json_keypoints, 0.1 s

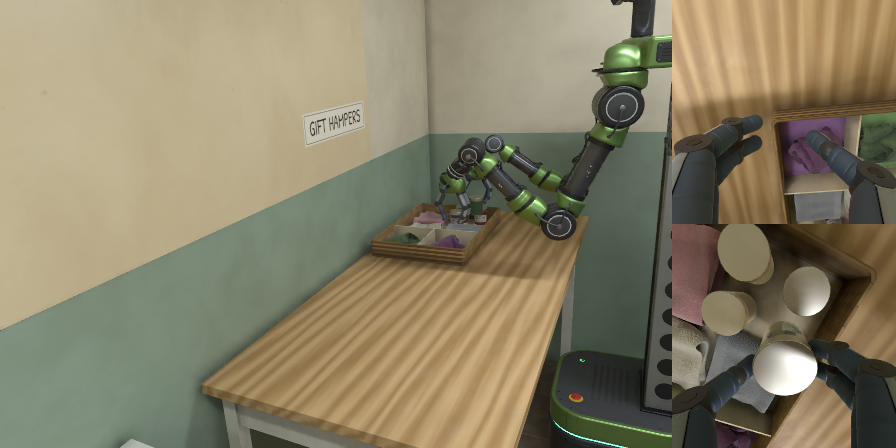R 578 -145 907, 0 0 -100, -88 -48 0, 45, tips 0 -32 145, 12 31 146, -12 30 146. L 546 297 967, 0 1 -100, 98 -21 0, 43, tips 0 31 145, 12 -29 147, -12 -29 147. Base. Camera 50 1968 1500, 47 -83 -29, -88 -47 -8
{"right": {"points": [578.6, -145.3, 1026.7, 607.2, -129.8, 906.6, 549.7, -161.0, 906.7], "thumb": [0.0, -31.8, 144.5], "index": [11.5, 31.2, 146.2], "middle": [-11.5, 30.3, 146.1]}, "left": {"points": [546.7, 296.5, 1087.2, 577.1, 290.7, 967.1, 515.7, 303.7, 967.3], "thumb": [0.0, 30.6, 145.4], "index": [11.5, -29.4, 147.0], "middle": [-11.5, -29.2, 146.9]}, "base": [0.0, 0.0, 0.000]}

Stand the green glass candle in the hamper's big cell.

{"right": {"points": [580.0, -145.1, 1009.0, 602.5, -132.9, 889.1, 558.2, -156.9, 888.9], "thumb": [0.0, -11.3, 139.3], "index": [11.5, 13.7, 141.4], "middle": [-11.5, 12.9, 141.9]}, "left": {"points": [546.6, 296.4, 1087.4, 576.8, 290.6, 967.3, 515.7, 303.5, 967.5], "thumb": [0.0, 30.7, 145.3], "index": [11.5, -29.3, 147.1], "middle": [-11.5, -28.9, 146.9]}, "base": [-0.2, 0.2, 0.000]}
